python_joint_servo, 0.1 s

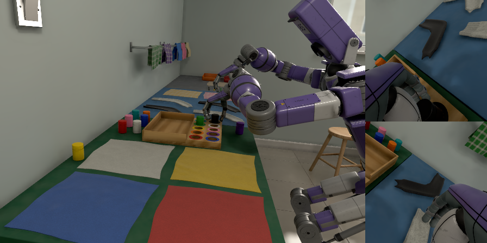R joints 126 61 -70 109 71 -80 41, 580 -240 143, 0 0 -100, 99 10 0, 50, tips 15 14 124, 21 79 126, 4 79 125, -12 80 122. L joints 109 17 -67 100 41 -92 59, 583 -36 48, 0 0 -100, -98 20 0, 42, tips 15 -18 124, 21 -76 125, 4 -75 124, -12 -74 122. Torso joints 236. Base. Camera 420 1154 385, 25 -92 -29, -96 -27 6
right.servo_j([2.192, 1.066, -1.216, 1.908, 1.231, -1.392, 0.721])
right.gripper.move(0.050)
right.move_thumb(0.015, 0.014, 0.124)
right.move_index(0.021, 0.079, 0.126)
right.move_middle(0.004, 0.079, 0.125)
right.move_ring(-0.012, 0.080, 0.122)
left.servo_j([1.894, 0.301, -1.166, 1.751, 0.714, -1.598, 1.027])
left.gripper.move(0.042)
left.move_thumb(0.015, -0.018, 0.124)
left.move_index(0.021, -0.076, 0.125)
left.move_middle(0.004, -0.075, 0.124)
left.move_ring(-0.012, -0.074, 0.122)
torso.move(0.236)
base.move(0.000, 0.000, 0.000)

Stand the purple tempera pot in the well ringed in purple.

right.gripper.move(0.049)
left.gripper.move(0.049)
left.move_thumb(0.015, -0.015, 0.124)
left.move_index(0.021, -0.079, 0.125)
left.move_middle(0.004, -0.079, 0.125)
left.move_ring(-0.012, -0.080, 0.122)
